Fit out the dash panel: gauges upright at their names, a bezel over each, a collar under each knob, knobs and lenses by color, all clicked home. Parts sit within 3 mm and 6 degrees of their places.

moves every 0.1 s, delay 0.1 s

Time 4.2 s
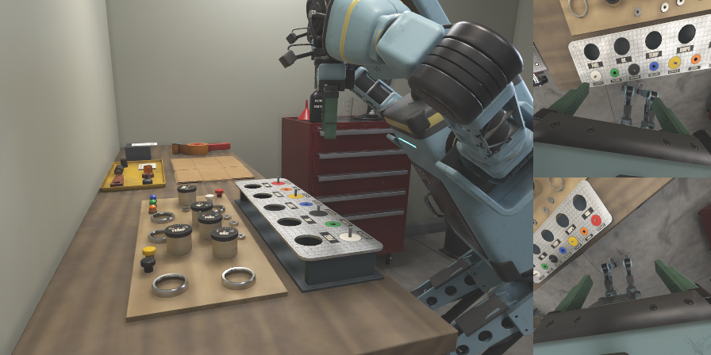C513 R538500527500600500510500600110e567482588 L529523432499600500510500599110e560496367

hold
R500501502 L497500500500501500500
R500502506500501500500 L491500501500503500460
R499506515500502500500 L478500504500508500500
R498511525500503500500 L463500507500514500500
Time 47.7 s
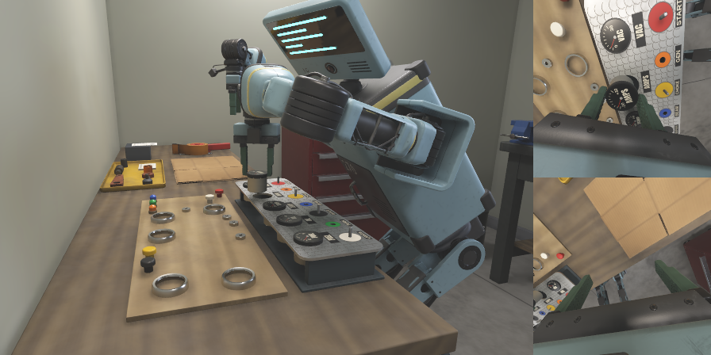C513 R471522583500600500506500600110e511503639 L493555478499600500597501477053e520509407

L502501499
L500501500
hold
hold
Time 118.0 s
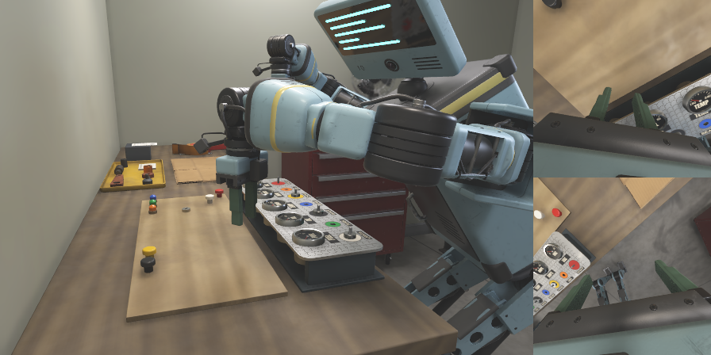C513 R511522558500600500517500599110e557503609 L485564413499600500549500587038e545518365

L490507480500500501500
L496505492
L499503498
hold
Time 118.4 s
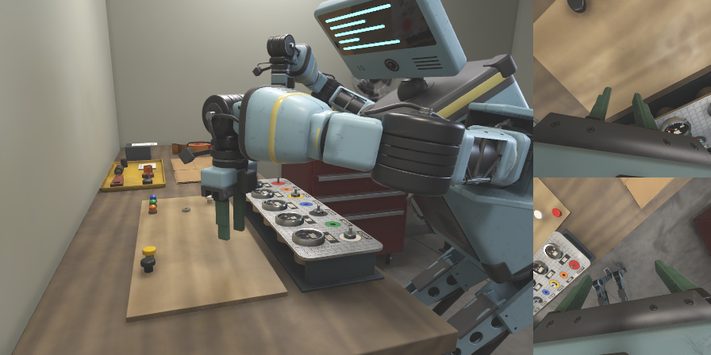C513 R511522558500600500517500599110e557503609 L483566407499600501549500587038e546519364

hold
hold
B501500496
B504501486
B508501472
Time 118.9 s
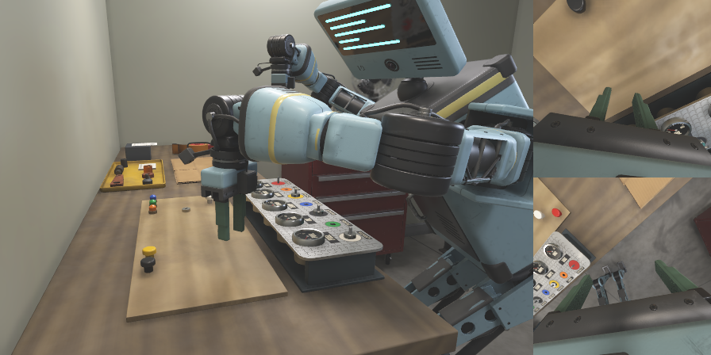C513 R511522559500600500518500598110e557503610 L483566408499600500550500587038e546520364

B512501457
B515501445
B518501437
B519502432
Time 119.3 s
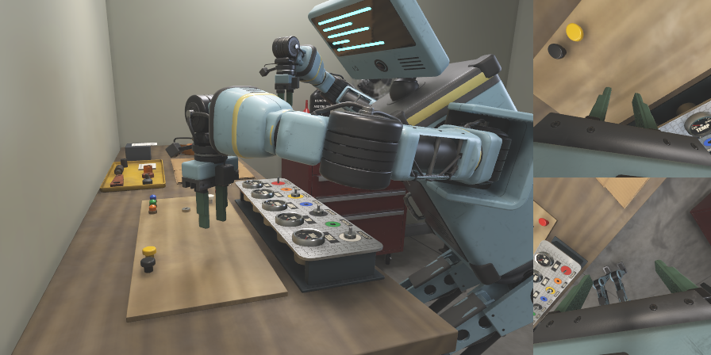C513 R516522572500600500529500596110e568503616 L470566425499600501560500580038e527520374

B520502429
B519501431
B518501437
B515501445
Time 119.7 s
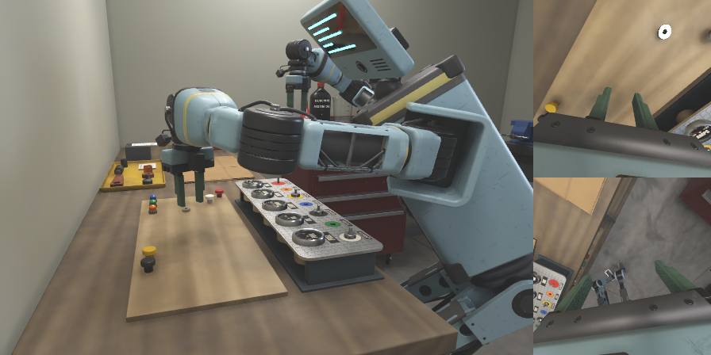C513 R529522592500600500549500587110e590503625 L452567459499600501575500566038e498520397

B512501455
B509501468
B505501484
hold
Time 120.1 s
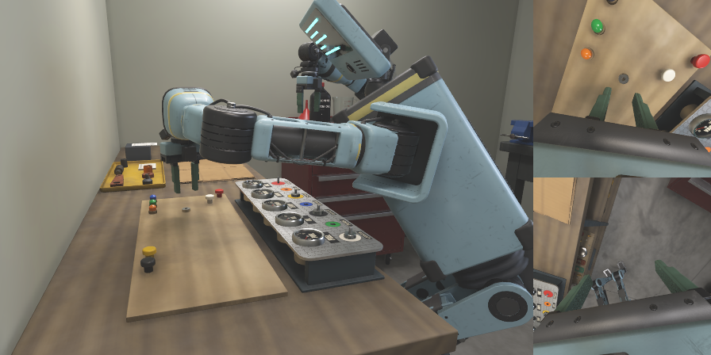C513 R540522605500600500561500579110e604503628 L445567484499600501584500554038e481519416

hold
hold
hold
hold
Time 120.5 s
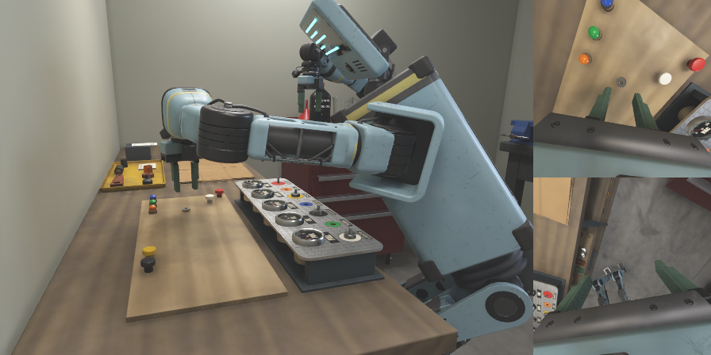C513 R540522605500600500561500579110e605503628 L445566484499600501584500554038e480519416

hold
L500500500
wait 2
L499507500
L498514500
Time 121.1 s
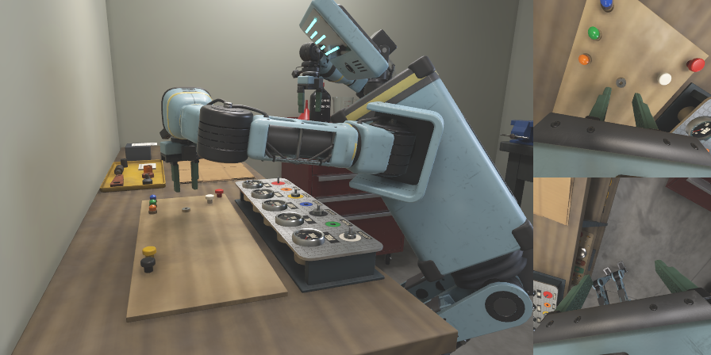C513 R540522605500600500561500579110e605503628 L445566485499600501584500554038e480520417

L499514500499500500500
L499510500
L500506501
L500502500
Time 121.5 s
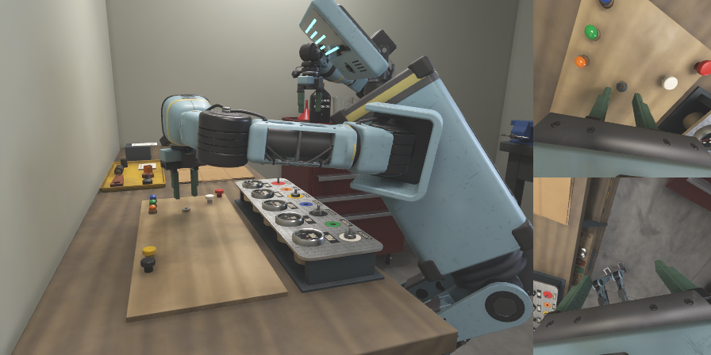C513 R540522605500600500561500579110e605503628 L444572485499600500584501554038e480522417

hold
hold
hold
L500507500
L499515500500500499500
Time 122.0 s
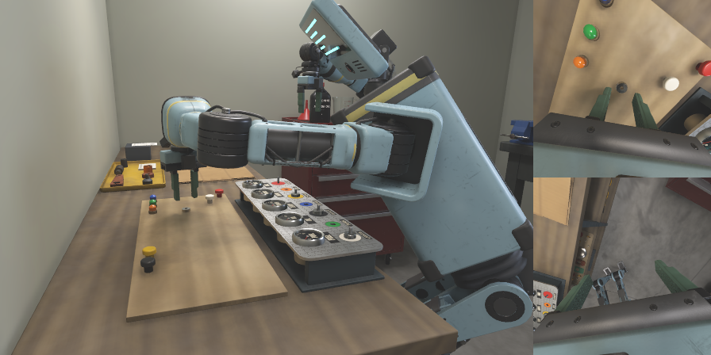C513 R540522605500600500561500579110e605503628 L444572485499600500584501554038e480522417

L499518500
L500517500
L501511500
L500506499
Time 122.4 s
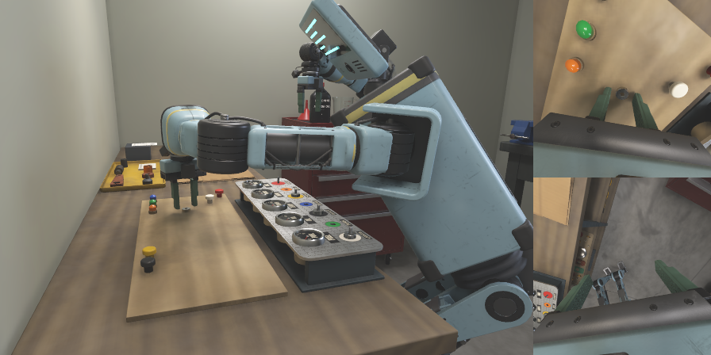C513 R540522605500600500561500579110e605503628 L444579485500600500584500554038e480525417

L500502500
hold
L500500500500500500462
hold
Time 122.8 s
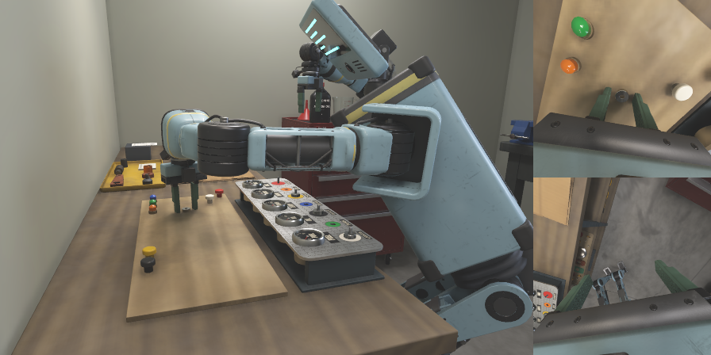C513 R540522605500600500561500579110e605503628 L444581485500600500584500554038e480526417

hold
hold
hold
hold
L501487501
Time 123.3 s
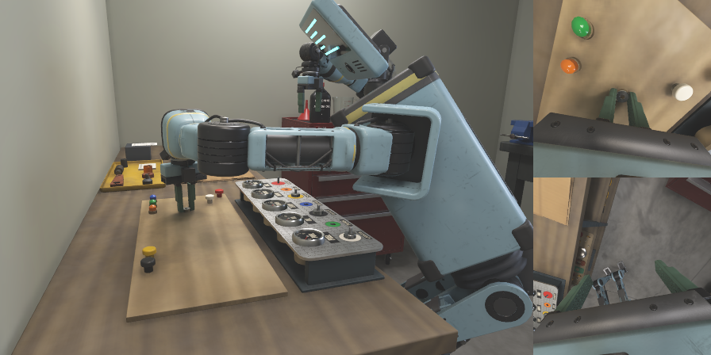C513 R540522605500600500561500579110e605503628 L444581485500600500584500554020e480526417

L504472502e501486500
L518460507e502480499
L533456512e502480502
L546460517e502480504
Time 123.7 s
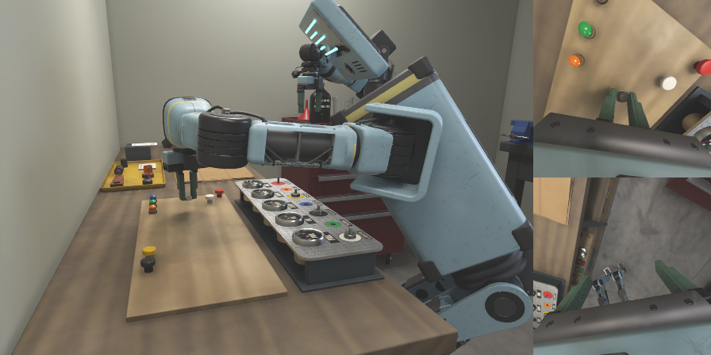C513 R540522605500600500561500579110e605503628 L447570486500600500584500554020e480521417

L553471520e501484507
L556485521e500488510
L557496522
L557503522499500500500
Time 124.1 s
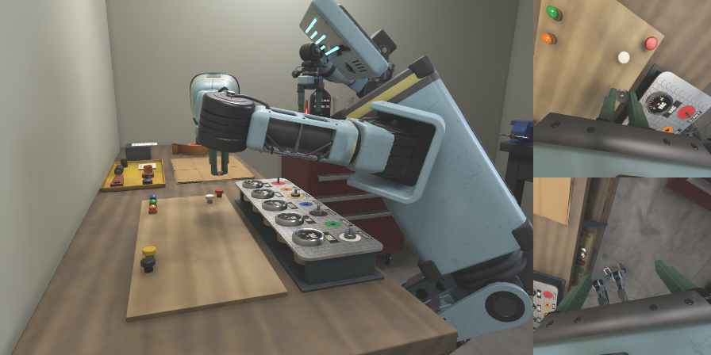C513 R540522605500600500561500579110e605503628 L469557495499600501584501554020e481514419

L556504522
L555504521
L553504520
L541504515e501493526
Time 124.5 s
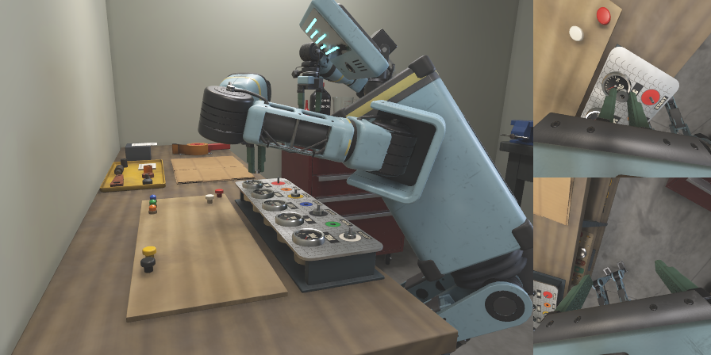C513 R540522605500600500561500579110e605503628 L494558504499600500584501554020e479512430

L526504510e501495516
L512503505e501497508
L504502502e500500503
hold
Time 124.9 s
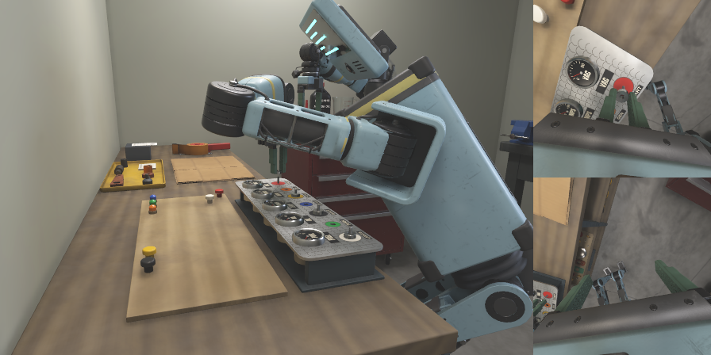C513 R540522605500600500561500579110e605503628 L507560509499600500584501554020e480509438

hold
hold
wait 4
L499504500
L499507501
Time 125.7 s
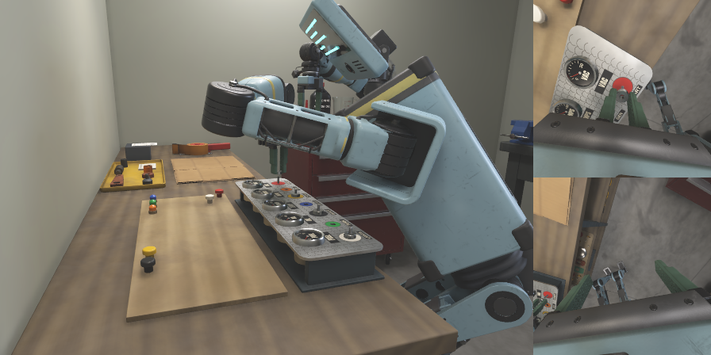C513 R540522605500600500561500579110e605503628 L507560509499600500584500554020e480510438

L500507501
L500508501501500500500
L500510500
L500512500
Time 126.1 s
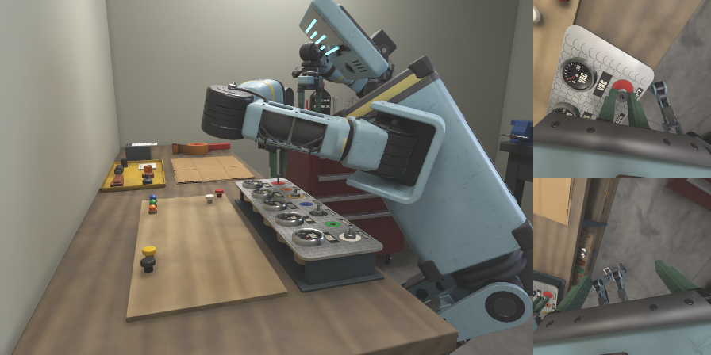C513 R540522605500600500561500579110e605503628 L507563510499600501584500554020e479512438

L500510500
L500506500
L500503500
L500501500
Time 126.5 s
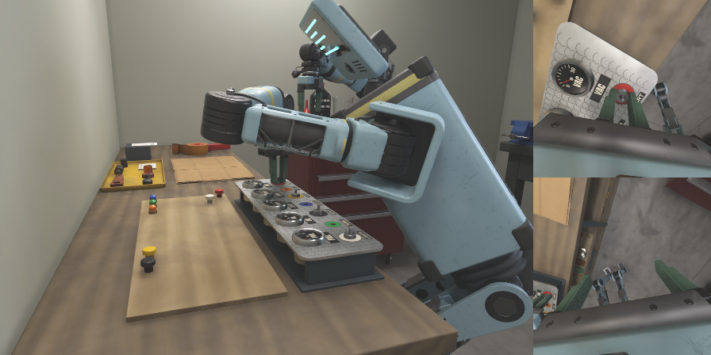C513 R540522605500600500561500579110e605503628 L507567510499600501584500554020e479514438

hold
hold
L500501500500500500512
hold
hold
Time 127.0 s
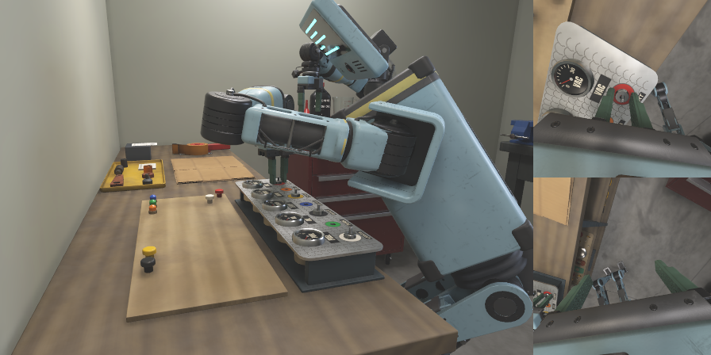C513 R540522605500600500561500579110e605503628 L507567510499600501584500554032e479514438

hold
L500495500
L500487500
L499484500
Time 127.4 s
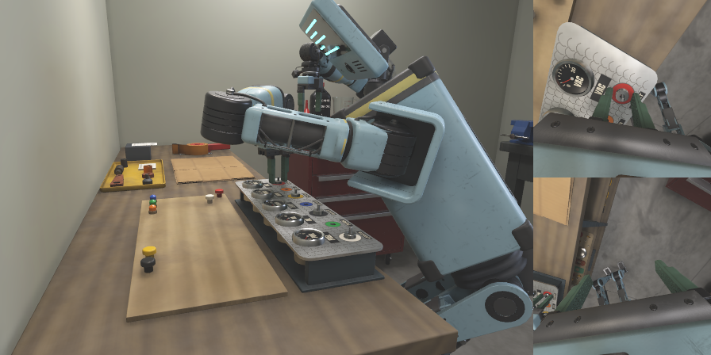C513 R540522605500600500561500579110e605503628 L507566510499600501584500554032e479514438

L497486500
L489490502500500500509
L476495505
L464499508e500500498
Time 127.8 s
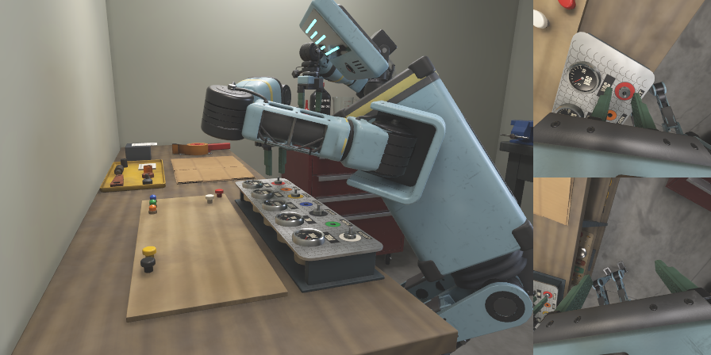C513 R540522605500600500561500579110e605503628 L503560510499600501584500554041e479511437

L455501509500501500500
L450500510
L449500510
L450500510
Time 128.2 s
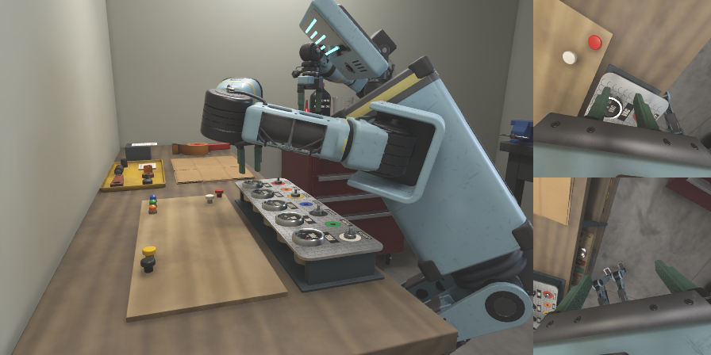C513 R540522605500600500561500579110e605503628 L483561514500600501585500553041e479513437

L452500509e500502512
L462508508e500503511
L475520506e498509507
L487527503e498513504
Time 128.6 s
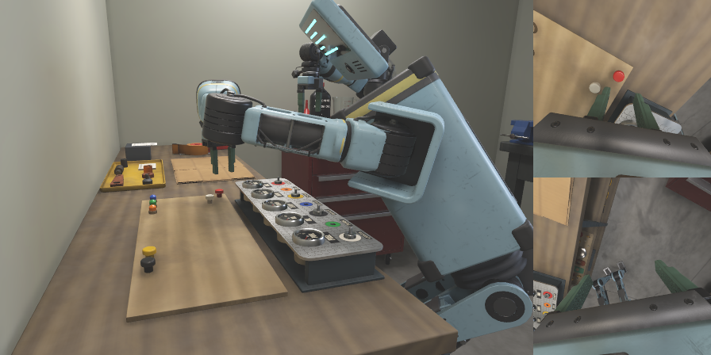C513 R540522605500600500561500579110e605503628 L465563518500600501585500553041e479515442

L495524501
L499516500
L500506500
hold
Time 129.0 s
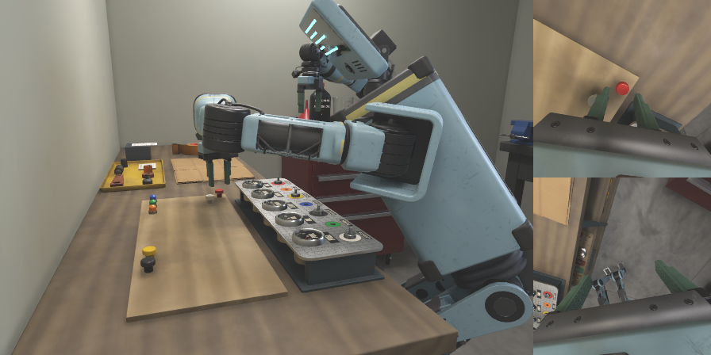C513 R540522605500600500561500579110e605503628 L462572518499600501585500553041e478520443

hold
L499506501
L498512502
L499515501
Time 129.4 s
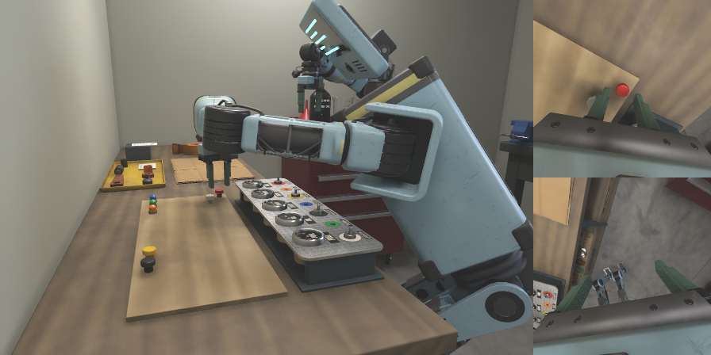C513 R540522605500600500561500579110e605503628 L462574518499600501585500553041e478520443

L499513501
L500509500
L500504500
hold
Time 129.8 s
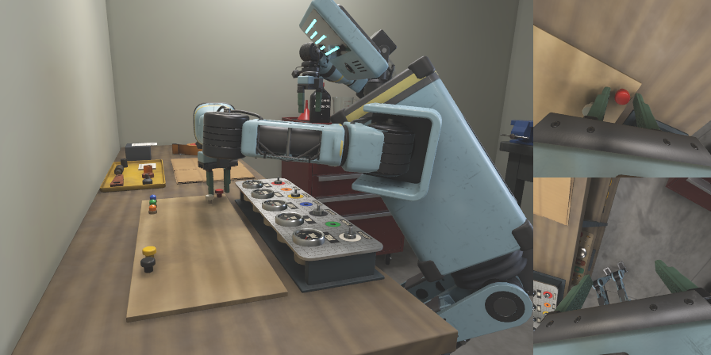C513 R540522605500600500561500579110e605503628 L462579518499600501585500553041e478523443

hold
L500500500500501500460
hold
hold
hold
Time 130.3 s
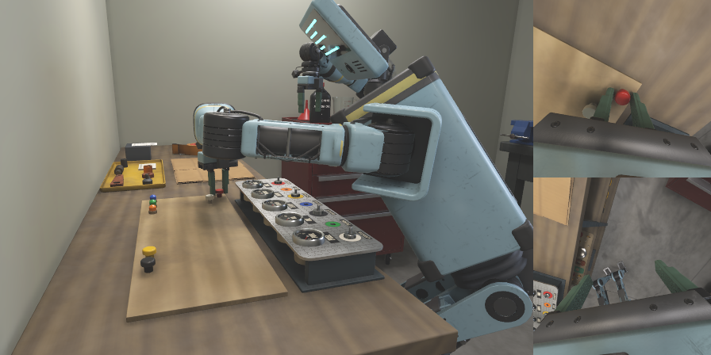C513 R540522605500600500561500579110e605503628 L462579518499600501585500552025e478524443

hold
hold
L500487500
L501473500
L507461499e502477500
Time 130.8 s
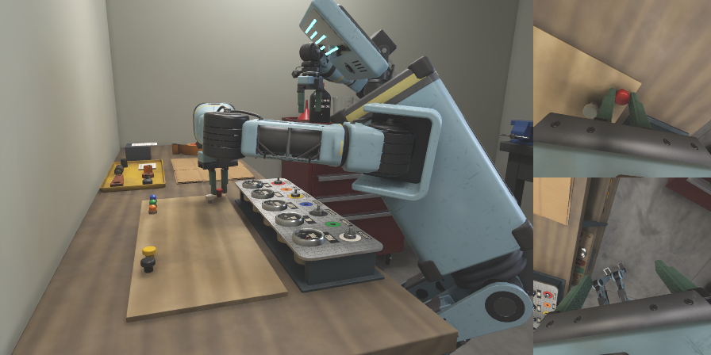C513 R540522605500600500561500579110e605503628 L462577518499600501585500552024e478523443

L516456497
L532460493
L547472490
L554487488e502489489
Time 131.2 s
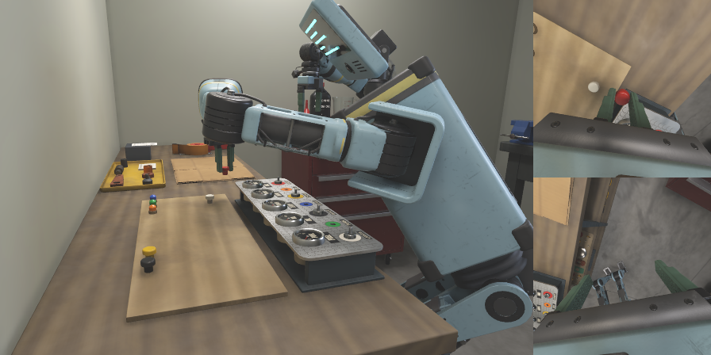C513 R540522605500600500561500579110e605503628 L472558517499600501585501552024e479512440

L556499488499500499500e502491493
L556505488
L554505489
L541505492
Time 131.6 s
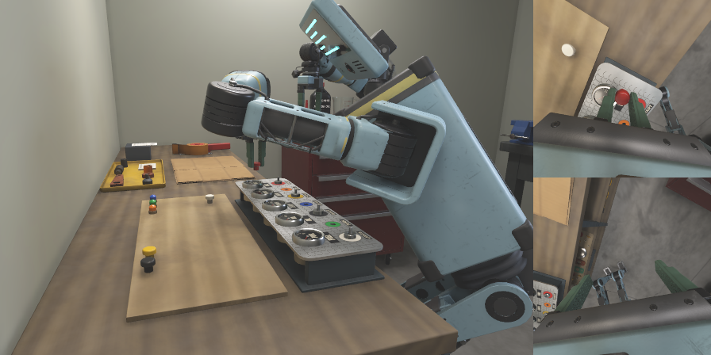C513 R540522605500600500561500579110e605503628 L494556512499600501585501552024e480510437

L528505494
L514504497
L504502500499500500500
L501501501
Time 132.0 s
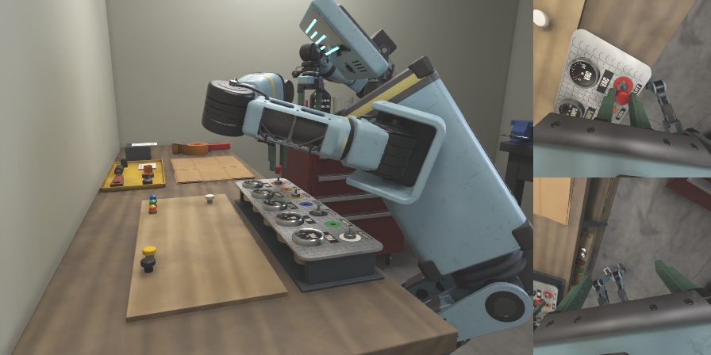C513 R540522605500600500561500579110e605503628 L507558509499600501585500552024e480509438

L500501501
hold
hold
hold
hold
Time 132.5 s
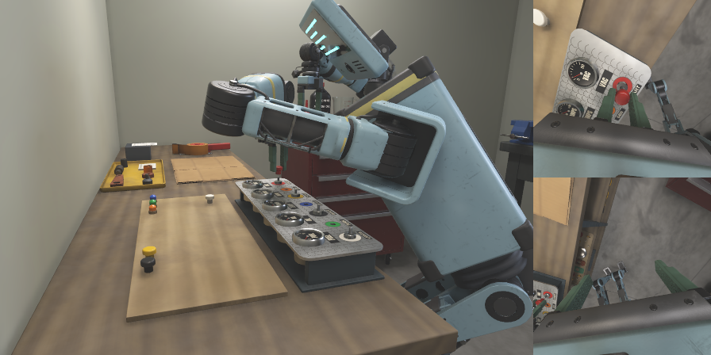C513 R540522605500600500561500579110e605503628 L507558510499600500585501552024e480509439

hold
L500503500501500500500
L500505500
L500507500
L500508500
L500509500
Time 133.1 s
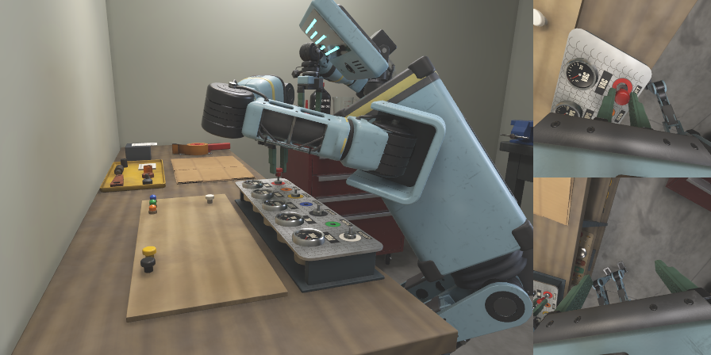C513 R540522605500600500561500579110e605503628 L507560510499600501585500552024e479511438

L500511500
L500512500
L500514499
L500515499
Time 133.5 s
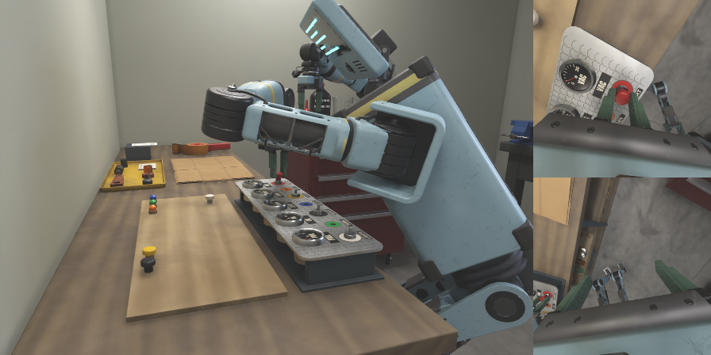C513 R540522605500600500561500579110e605503628 L507563510499600501585500552024e479512438

L500516499
hold
hold
L500509499e500501501
L500503499e501496501
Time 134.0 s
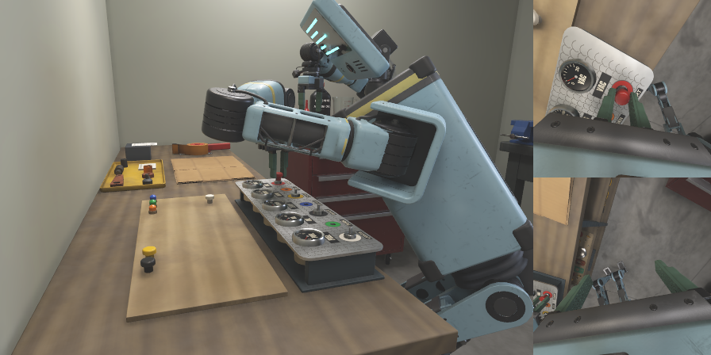C513 R541522605500600500561500579110e605503628 L507563510499600502585500552024e479513438

L500500500e500498500
L500499500
hold
hold
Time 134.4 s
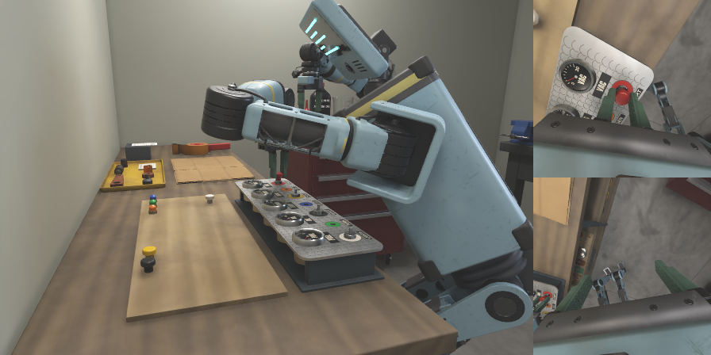C513 R540522605500600500561500579110e605503628 L507563510499600501585500552024e479512438

hold
L500499499500500500511
hold
hold
hold
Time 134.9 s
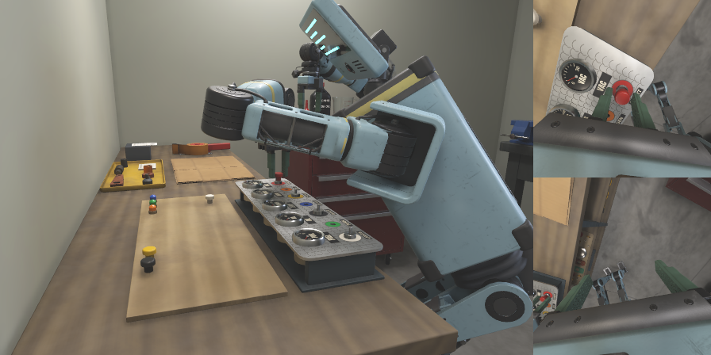C513 R540522605500600500561500579110e605503628 L507563510499600502585500552035e479512438

L500496501
L500491501
L498488499
L495489498
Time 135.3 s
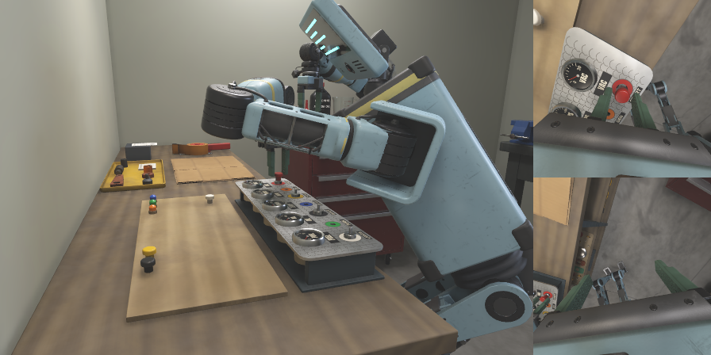C513 R540522605500600500561500579110e605503628 L507561510499600501585500552035e479511438

L483493494
L464497488
L450500484
L443500481e501506473
